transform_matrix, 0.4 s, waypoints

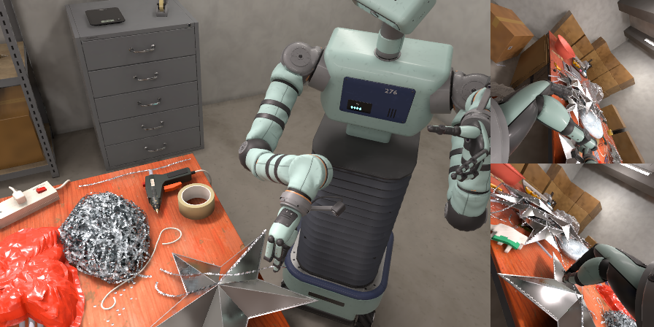R 706 -96 150, 38 1 -92, 89 -28 37, 0, tips 12 35 105, 14 42 105, 5 37 58. L 517 150 379, 61 -79 4, -75 -57 32, 81, tips 13 10 103, 18 -89 104, 3 -89 105. Camera 1227 24 825, -74 -27 -62, -36 93 2
right matrix: 0.258 0.886 0.384 0.706 0.959 -0.284 0.010 -0.096 0.118 0.366 -0.923 0.150; gripper: 0.000; thumb: 0.012 0.035 0.105; index: 0.014 0.042 0.105; middle: 0.005 0.037 0.058
left matrix: 0.233 -0.754 0.614 0.517 0.225 -0.573 -0.788 0.150 0.946 0.322 0.037 0.379; gripper: 0.081; thumb: 0.013 0.010 0.103; index: 0.018 -0.089 0.104; middle: 0.003 -0.089 0.105

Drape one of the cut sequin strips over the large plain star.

right matrix: 0.279 0.877 0.392 0.720 0.939 -0.334 0.078 -0.037 0.199 0.346 -0.917 0.113; thumb: 0.013 0.043 0.103; index: 0.015 0.035 0.102
left matrix: 0.233 -0.755 0.613 0.517 0.224 -0.572 -0.789 0.149 0.946 0.321 0.036 0.379
